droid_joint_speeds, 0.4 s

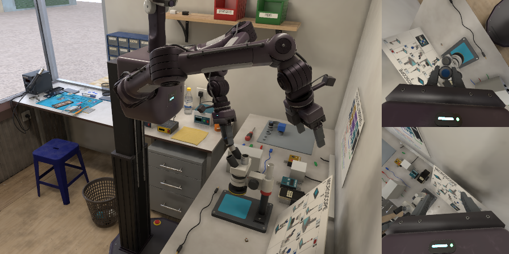R joints 127 31 -119 61 -67 37 -94, 677 -216 496, 35 31 -88, 68 -74 0, 76. L joints 120 13 -104 121 -61 -4 -115, 402 -74 330, 36 -27 -89, -62 64 -45, 29. Torso joints 829. Base. Camera 649 -1051 904, -34 82 -46, 92 40 3

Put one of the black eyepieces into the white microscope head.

[0.00, 0.00, 0.00, 0.00, 0.00, 0.00, 0.00, 0.31, 0.00, 0.02, -0.01, 0.02, 0.00, -0.01, -0.01, 1.00, 0.000, 0.000, 0.000, 0.000]
